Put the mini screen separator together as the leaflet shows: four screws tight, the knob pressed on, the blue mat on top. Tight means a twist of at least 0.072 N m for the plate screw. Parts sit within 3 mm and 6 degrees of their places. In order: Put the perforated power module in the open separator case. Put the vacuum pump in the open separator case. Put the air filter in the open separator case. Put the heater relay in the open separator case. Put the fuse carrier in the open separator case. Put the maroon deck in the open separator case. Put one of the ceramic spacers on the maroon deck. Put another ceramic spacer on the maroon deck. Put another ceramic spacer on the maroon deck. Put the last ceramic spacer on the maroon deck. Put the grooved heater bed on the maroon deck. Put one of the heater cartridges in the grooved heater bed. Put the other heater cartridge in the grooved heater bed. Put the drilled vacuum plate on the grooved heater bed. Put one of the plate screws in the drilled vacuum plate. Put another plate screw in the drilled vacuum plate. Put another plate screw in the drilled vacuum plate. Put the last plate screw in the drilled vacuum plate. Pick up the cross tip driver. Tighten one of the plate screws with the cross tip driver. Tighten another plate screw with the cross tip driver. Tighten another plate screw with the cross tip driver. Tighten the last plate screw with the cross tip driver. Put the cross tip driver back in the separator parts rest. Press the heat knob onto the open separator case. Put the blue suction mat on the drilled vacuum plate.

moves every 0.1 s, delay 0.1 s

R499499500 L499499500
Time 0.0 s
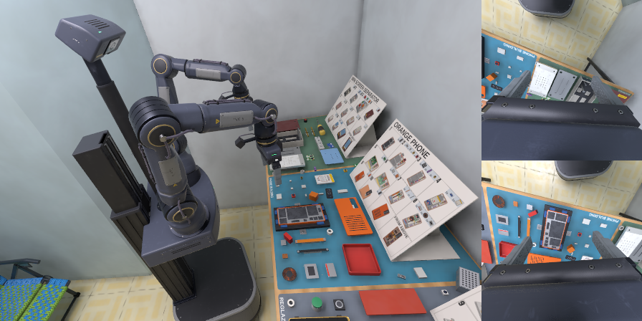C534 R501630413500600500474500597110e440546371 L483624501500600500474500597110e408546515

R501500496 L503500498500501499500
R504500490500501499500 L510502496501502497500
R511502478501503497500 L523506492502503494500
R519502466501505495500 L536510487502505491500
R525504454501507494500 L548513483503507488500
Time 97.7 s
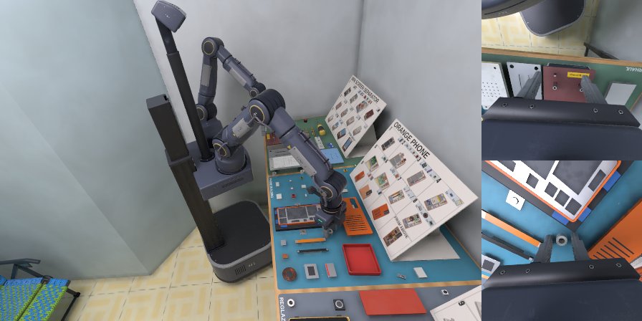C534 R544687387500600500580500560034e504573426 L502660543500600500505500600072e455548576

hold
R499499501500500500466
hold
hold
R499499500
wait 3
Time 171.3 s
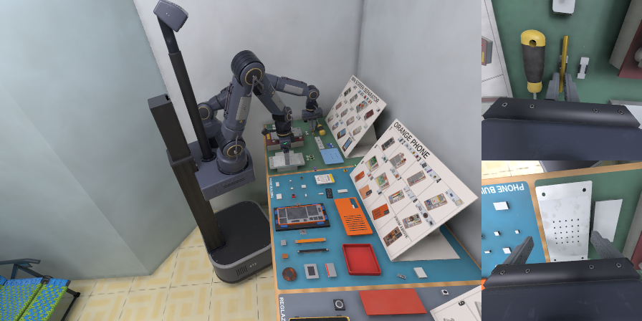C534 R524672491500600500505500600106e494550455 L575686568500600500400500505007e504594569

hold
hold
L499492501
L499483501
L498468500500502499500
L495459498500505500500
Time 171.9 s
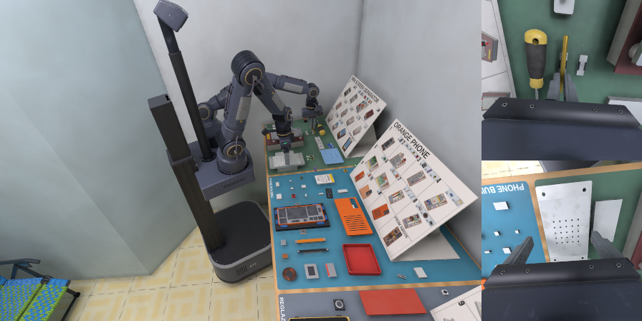C534 R524672491500600500505500600106e494550455 L575679569500600500400500506006e502590569

L487457494500514500500
L479465490500524500500
L472476486500532500500
L468488485500537501500
L467496484500539501500e482478509
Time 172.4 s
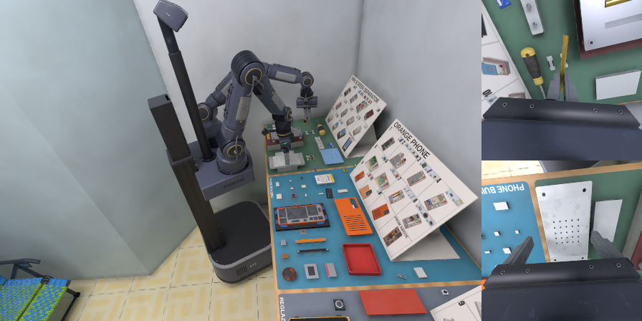C534 R523672491500600500505500600106e494550455 L566665564501600500409500541006e495577570

L467498484500540500500
L466499483500539500500
L467499484500538500500
L467500483500539500500
L468502484500538500500
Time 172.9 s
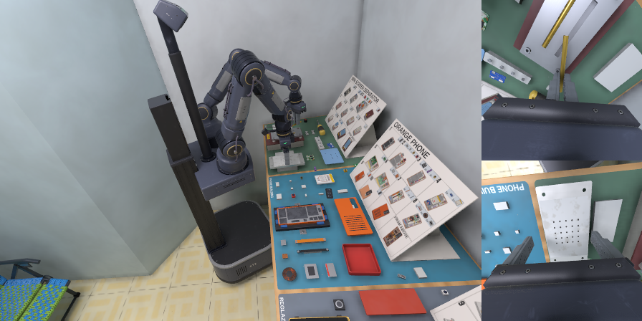C534 R524672491500600500505500600106e494550455 L548664555501600500464500593006e484564575

L471505486500535501500
L477507489500527501500
L486508493500516500500
L493506497500507500500
hold
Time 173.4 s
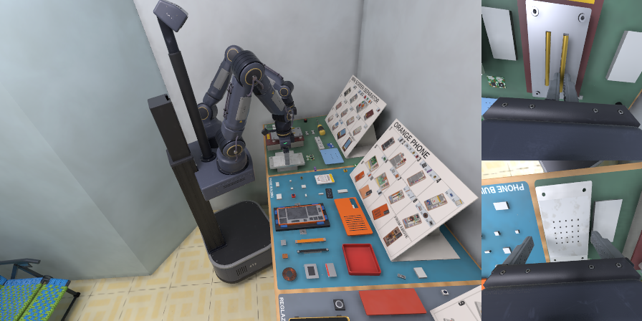C534 R524672491500600500505500600106e494550455 L538668550500600500505500600006e481562577

hold
hold
L499501501
L499503501
L499503500
L499503500
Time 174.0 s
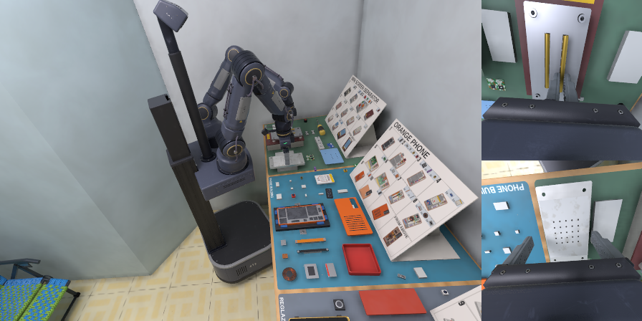C534 R524672491500600500505500600106e494550455 L538669550500600500505500600006e482563577

hold
hold
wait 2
L499501500
L499503500
L499503500
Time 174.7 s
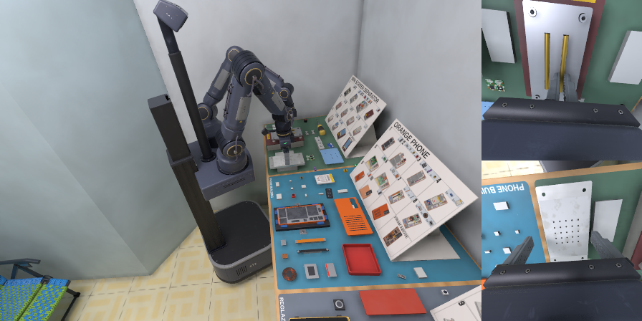C534 R524672491500600500505500600106e494550455 L538670550500600500505500600006e482563576

hold
hold
hold
L499499501500500500510
L499499501500500500507
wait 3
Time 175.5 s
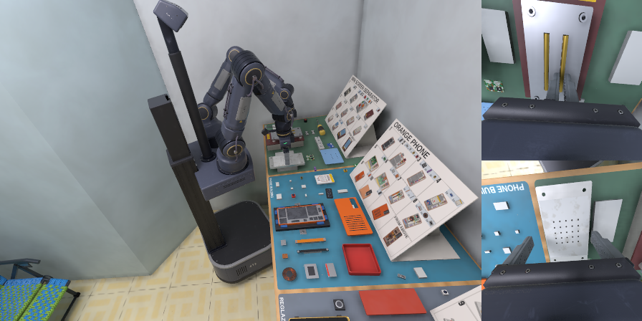C534 R524672491500600500505500600106e494550455 L538671550500600500505500600016e482564576

hold
R499500501 L499497500
R499502502 L499493501
R499506504 L501488504
R499509506 L504485509
R499512507500499500500 L510485521
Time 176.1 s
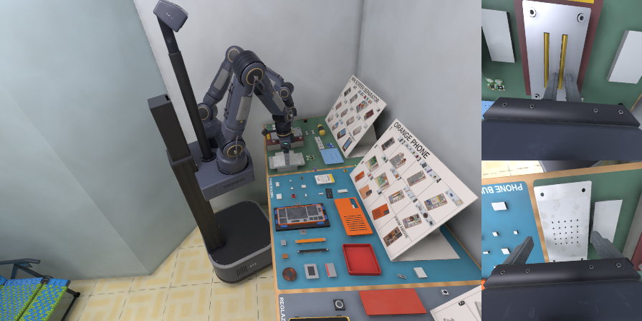C534 R524674492500600500505500600106e498551457 L539667551500600500505500600013e481562578

R499514505 L518488535
R499513502 L524492547
R498509501 L527495551
R498504500 L529495554500501499500
R499501500 L528495553
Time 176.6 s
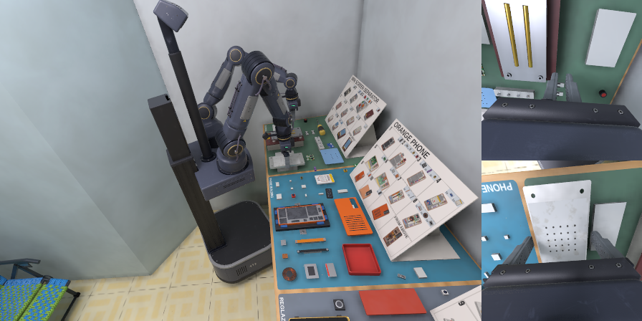C534 R523680494500600500504500600106e503553461 L551663572500600500505500600013e484567587

L526494551
L525495548500500500500
L520496537
L513497525
L506498513
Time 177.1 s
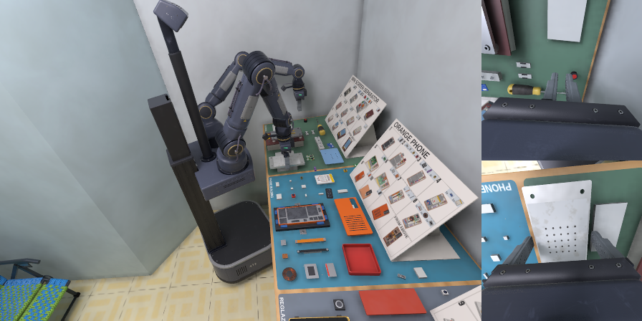C534 R524680494500600500505500600106e503553461 L563661593500600499505501600013e489576594

L502499506
hold
hold
hold
hold
hold
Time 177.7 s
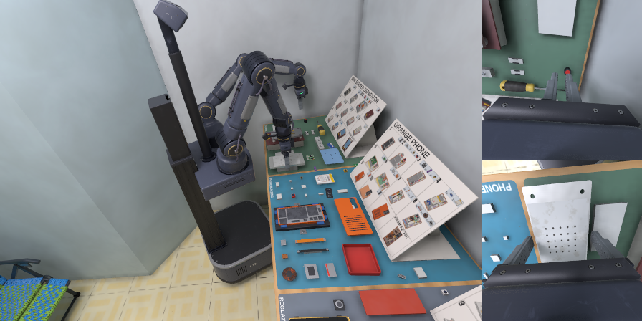C534 R524680494500600500504500600106e503553461 L565660597500600500506500600013e490578595

L499499499
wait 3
R499499500500500500460
R499499500500500500460
R499500500500500500460
R499500500
R499500500500500499460
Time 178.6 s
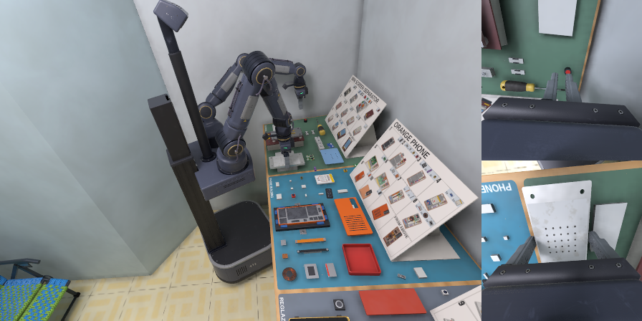C534 R524680494500600500504500600092e504553461 L565660597500600500506500600013e490578595

R499499500500500499490
R499499500500500500490
R499499500500500500490
hold
hold
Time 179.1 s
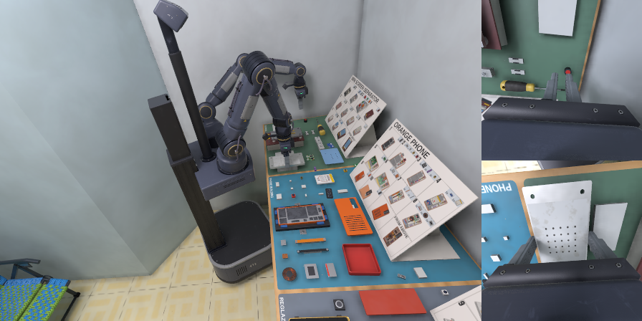C534 R523680494500600500504500600092e503553461 L565660597500600500506500600013e490578595

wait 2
R499491500
R499482501
R500470507
R500463516
R500467532 L499499500
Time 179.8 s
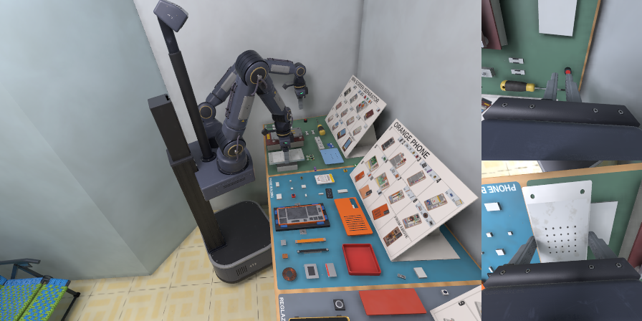C534 R524670496500600500505500600092e495549457 L565660597500600500506500600013e490578595

R500479547
R501490560e526507529
R502496566
R501498569
R501499567
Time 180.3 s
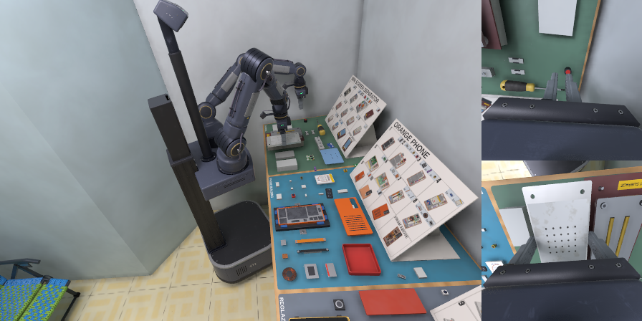C534 R525664526500600499505501600092e505553472 L565660597500600500506500600013e490578595

R500502561
R500505550
R500505531
R500503513
R500501501
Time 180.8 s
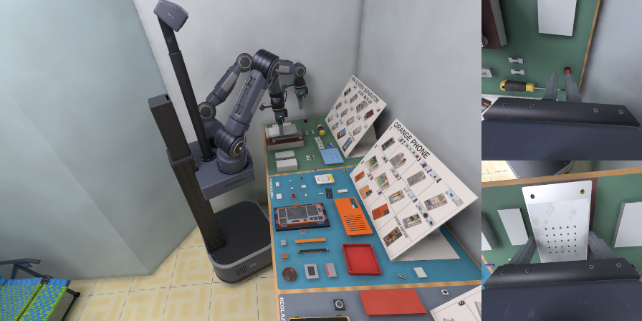C534 R526667547500600499505501600092e511558489 L565660597500600500506500600013e490578595

hold
hold
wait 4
R500498499
hold
hold
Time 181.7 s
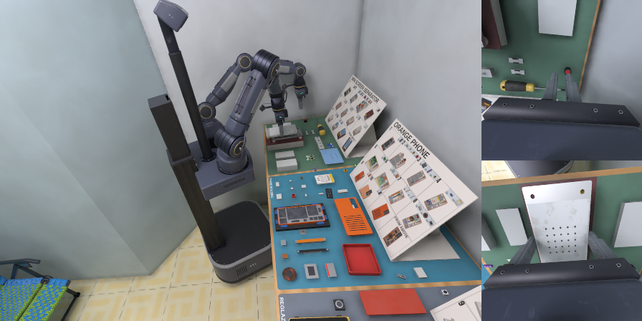C534 R526667547500600500504500600092e511558489 L565660597500600500506500600013e490578595

R499499499
hold
R501499499
R504499499
R510500499500501500500
R516502499
R516503499
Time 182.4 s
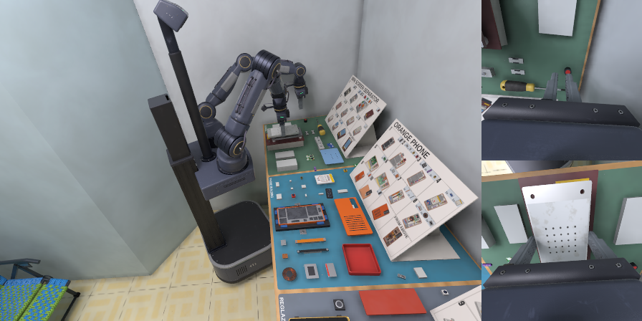C534 R529667547500600500505500600092e512559489 L565660597500600500506500600013e490578595

R509503499
R503501500
hold
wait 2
R499499499
R499500499
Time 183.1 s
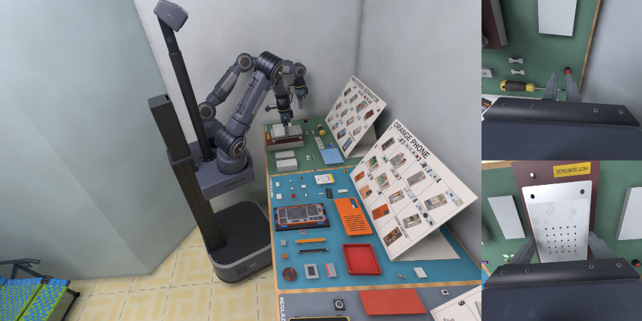C534 R533669547500600500505500600092e514560489 L565660597500600500506500600013e490578595

R499502500
R499502500
R499498499
hold
R499496500
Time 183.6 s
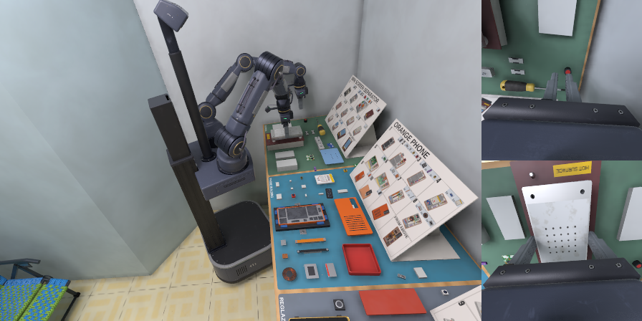C534 R533670547500600500505500600092e515561489 L565660597500600500506500600013e490578595

hold
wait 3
R499499500
hold
R499499500
hold
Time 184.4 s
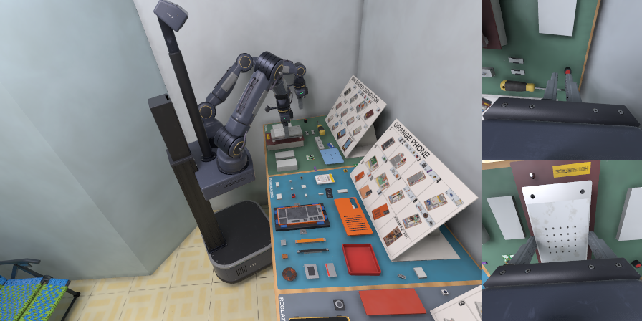C534 R533670547500600500505500600092e515561489 L565660597500600500506500600013e490578595

R499500499
R499501499
R499501499
hold
hold
R499500499500500500510
R499500499500500500508
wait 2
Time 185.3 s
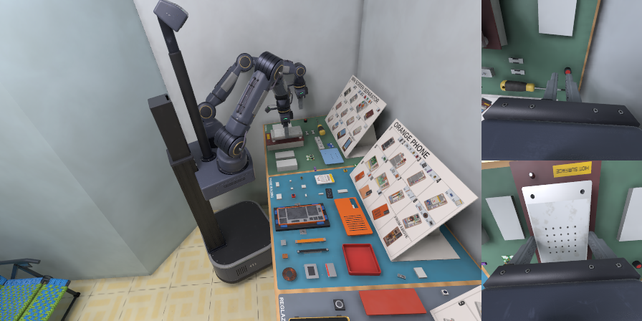C534 R533670547500600500505500600097e515561490 L565660597500600500506500600013e490578595

hold
hold
R499497500
R499493500
R499489500
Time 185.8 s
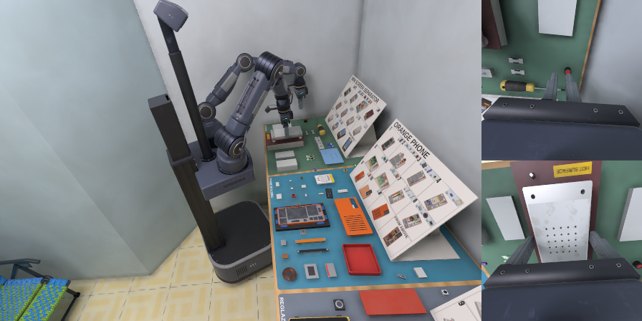C534 R533670547500600500505500600100e515561490 L565660597500600500506500600013e490578595

R499487500
R500489500
hold
R499498499
hold
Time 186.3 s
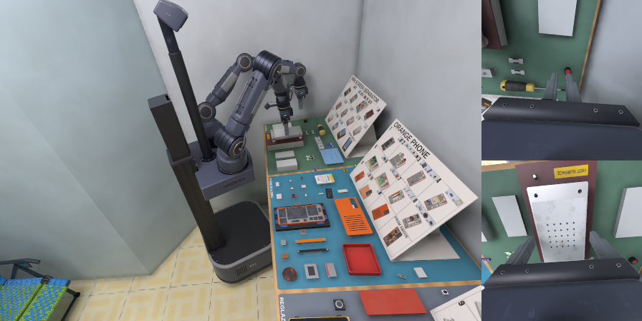C534 R533666547500600500505500600100e513559488 L565660597500600500506500600013e490578595

hold
R500496500500500500460
R503493499500500500460
R512490498500500500460
R523490496500500500460
R539492495500500500460
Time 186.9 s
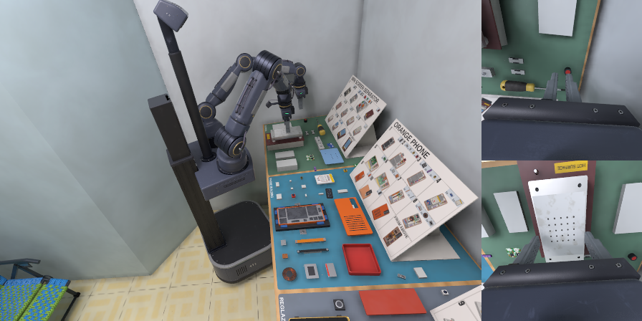C534 R538662546500600500505500600067e514559486 L565660597500600500506500600013e490578595

R553496493500500500460
R561499492500500500467
R559501491
R553507492
R543515494
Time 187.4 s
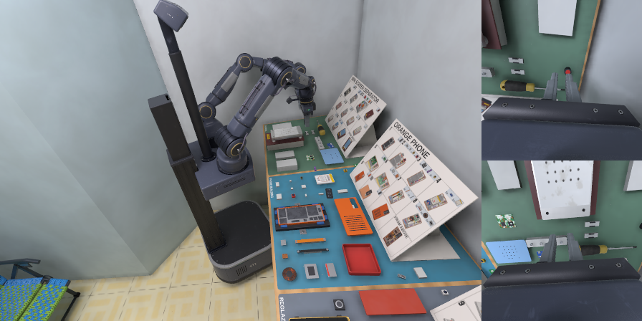C534 R567663542499600500505500600019e524569486 L565660597500600500506500600013e490578595

R529524496
R516530497e516522504
R506527499
R501518500
R500508500
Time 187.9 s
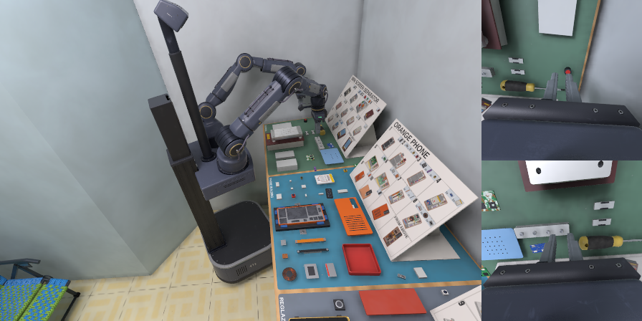C534 R576675540499600500505500600019e531578488 L565660597500600500506500600013e490578595

hold
hold
hold
R498503500
R498507500
R499513499
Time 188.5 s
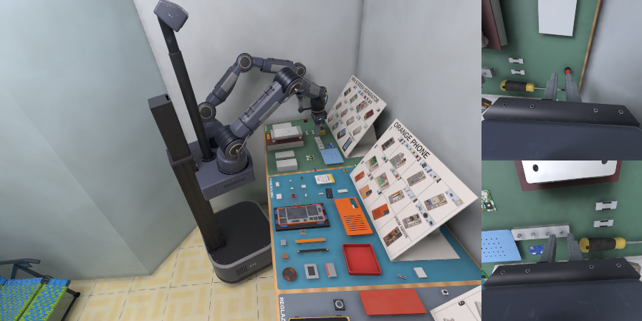C534 R575677540500600500505500600019e531579489 L565660597500600500506500600013e490578595

R499515499
R499514499
R499509499
R499505499
hold
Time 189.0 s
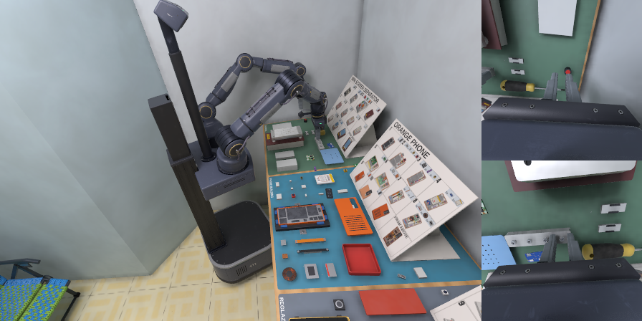C534 R575683540500600500505500600019e533581490 L565660597500600500506500600013e490578595

hold
hold
R499499500501500499481
hold
hold
hold
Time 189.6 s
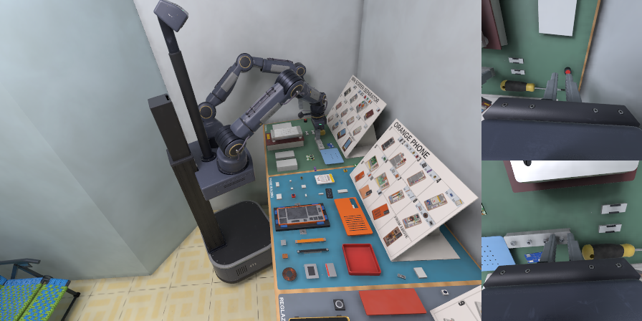C534 R575683540500600501505499600014e533581490 L565660597500600500506500600013e490578595

hold
hold
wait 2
R499493500
R499485500
R499471500
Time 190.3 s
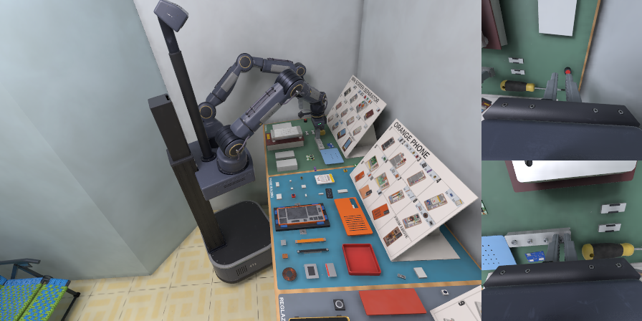C534 R575681540501600501505499600008e532580489 L565660597500600500506500600013e490578595

R499460500
R495453502
R488456506
R477466512
R468479517
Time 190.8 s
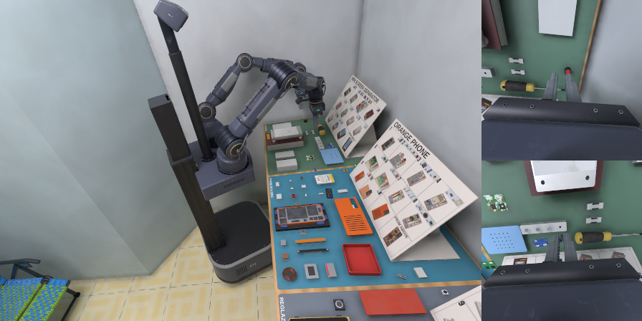C534 R571661543501600501505499600008e525570487 L565660597500600500506500600013e490578595

R459491523e489490509
R454499526
R463506520
R474510514500500501500
R487510506
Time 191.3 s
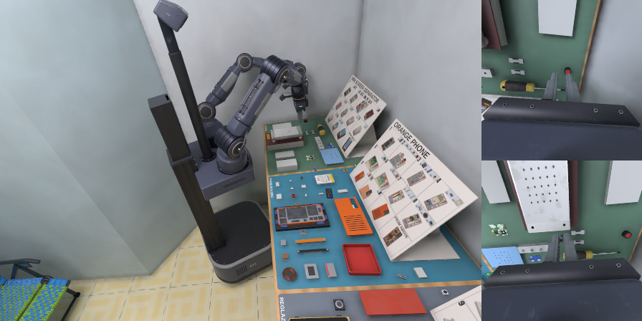C534 R553661554500600500505500600008e520566492 L565660597500600500506500600013e490578595

R494507502
R498503500
hold
hold
hold
R500501500499500500500
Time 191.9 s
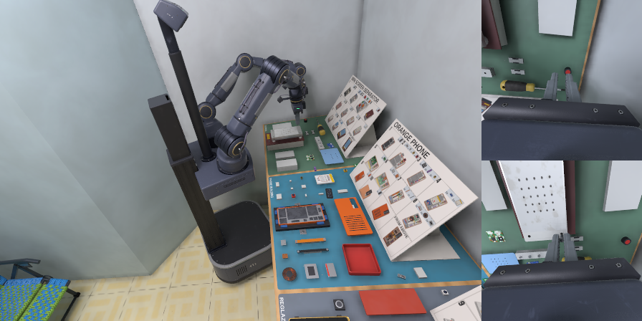C534 R552663554500600500505500600008e520566493 L565660597500600500506500600013e490578595

R500503500
R499504499498500499500
R499503499
hold
hold
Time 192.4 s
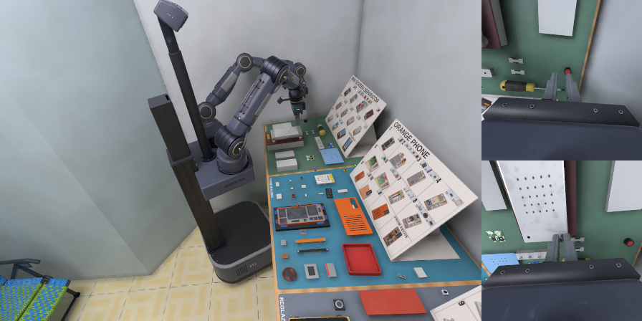C534 R552665554500600498505502600008e520567494 L565660597500600500506500600013e490578595

hold
R499500499
R499502499
R499504499
R500504499
R499504500
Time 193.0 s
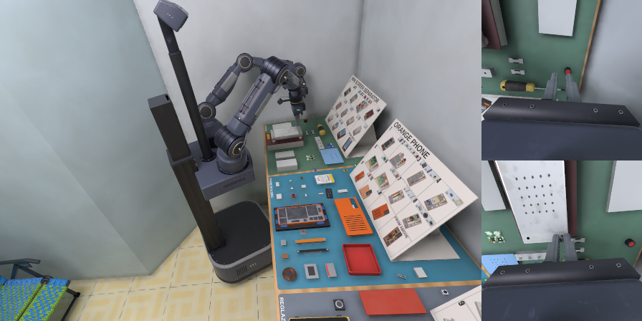C534 R552666554500600498505502600008e521567495 L565660597500600500506500600013e490578595

R499504500
R499504500
R499504500
R499503499
R499501499
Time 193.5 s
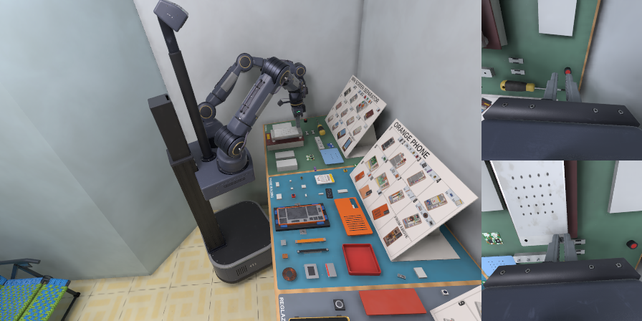C534 R552668554500600498505502600008e521568495 L565660597500600500506500600013e490578595

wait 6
R499499499500500500511
hold
hold
hold
hold
hold
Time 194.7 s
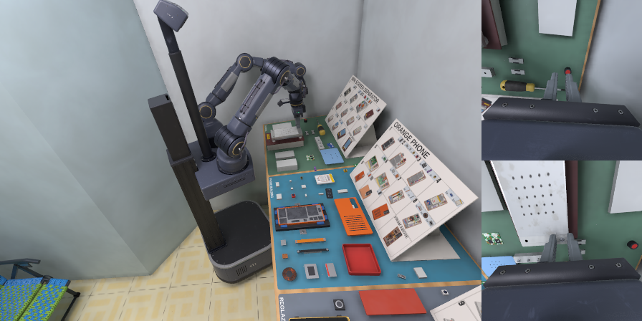C534 R552668554500600498505502600019e521568495 L565660597500600500506500600013e490578595

R500498500
R500494500
R500488499
R504484495
R510484490
R522488480
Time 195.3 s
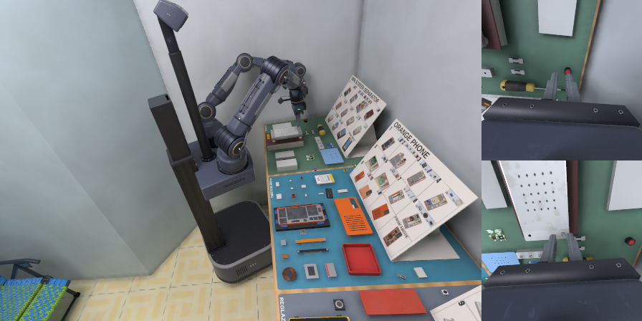C534 R554663552501600498505502600019e520566493 L565660597500600500506500600013e490578595

R532494471501500501500
R541498463
R541501463501501500500
R533507470
R521514480
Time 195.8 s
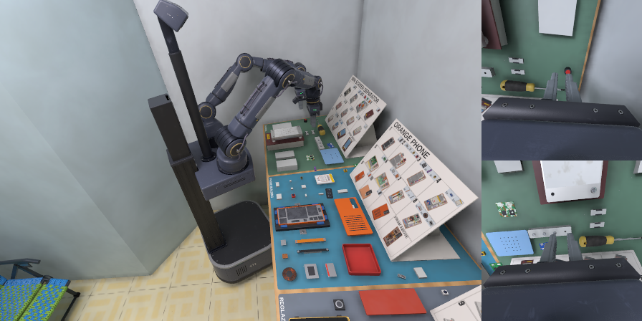C534 R572662536500600500506500600019e525569483 L565660597500600500506500600013e490578595

R511525489
R504531496
R500528499
R499517500
R499508500
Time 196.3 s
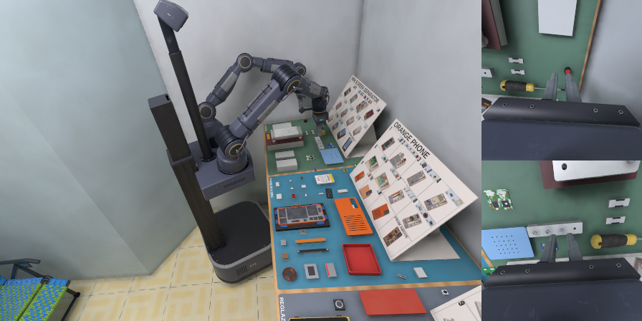C534 R575675533500600499506501600019e529575484 L565660597500600500506500600013e490577595

hold
hold
hold
R498502499
R498506499
R499512499
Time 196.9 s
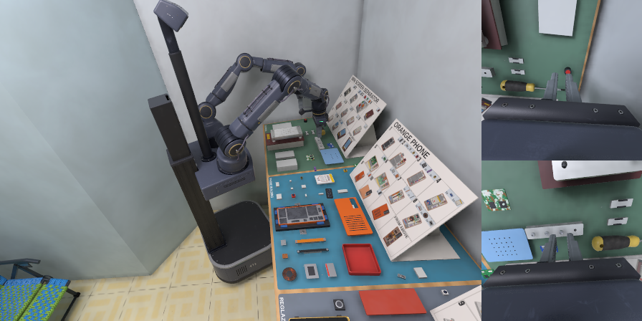C534 R575677533500600500506500600019e530575485 L565660597500600500506500600013e490577595

R499516499
R499514499e507510499
R499510499e506508498
Re503504499
hold
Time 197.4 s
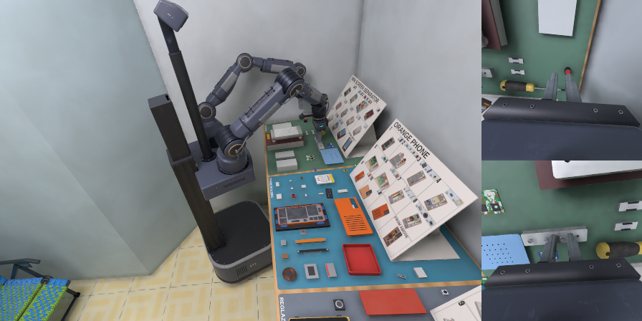C534 R575683532500600500506500600019e532579485 L565660597500600500506500600013e490577595

hold
R499499500501499500500
hold
R499499500500500500481
hold
hold
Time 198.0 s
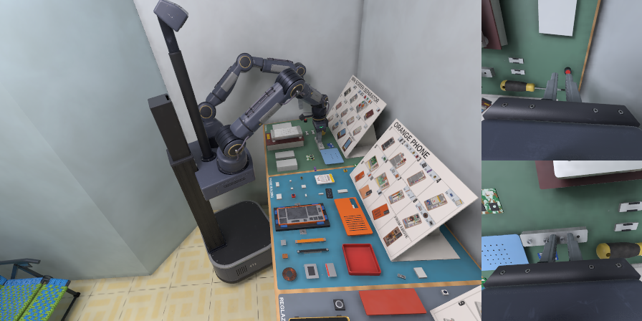C534 R575683533500600500506500600019e532579485 L565660597500600500506500600013e490577595

hold
hold
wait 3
R499492500
R499482500
R499465500
